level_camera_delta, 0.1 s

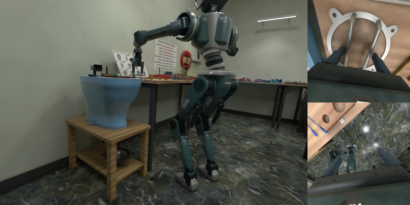R 485 -177 1612, 0 100 -1, 86 0 51, 110. L -149 11 1463, 0 100 -1, 70 0 71, 85. Base. Camera 846, 1 18 98, 100 -5 0

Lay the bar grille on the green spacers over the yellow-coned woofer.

R500500500500500500500 L500505500500500500500 B500500500
